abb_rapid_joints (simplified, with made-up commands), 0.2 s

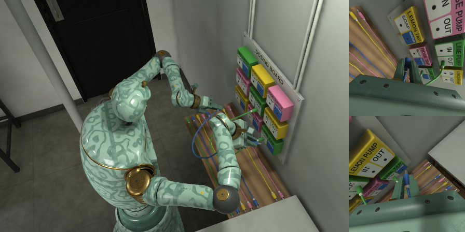R joints 114 38 -89 115 98 -110 -39, 560 -159 342, 66 -10 -75, -40 -89 -24, 14. L joints 102 42 -93 136 65 -103 -2, 513 118 286, 83 -11 -54, 37 -61 70, 14. Torso joints 286. Camera 156 -826 1423, 9 65 -76, 96 -27 -11
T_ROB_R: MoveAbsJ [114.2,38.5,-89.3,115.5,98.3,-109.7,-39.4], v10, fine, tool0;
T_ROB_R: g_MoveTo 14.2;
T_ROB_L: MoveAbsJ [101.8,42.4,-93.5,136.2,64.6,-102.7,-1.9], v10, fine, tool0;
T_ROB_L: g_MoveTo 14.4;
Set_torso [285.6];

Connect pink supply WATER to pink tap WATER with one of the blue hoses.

T_ROB_R: MoveAbsJ [114.6,39.7,-82.9,113.0,96.9,-104.9,-53.6], v300, fine, tool0;
T_ROB_R: g_MoveTo 0.2;
T_ROB_L: MoveAbsJ [95.5,42.2,-93.5,131.5,47.5,-86.9,-10.5], v200, fine, tool0;
T_ROB_L: g_MoveTo 0.0;
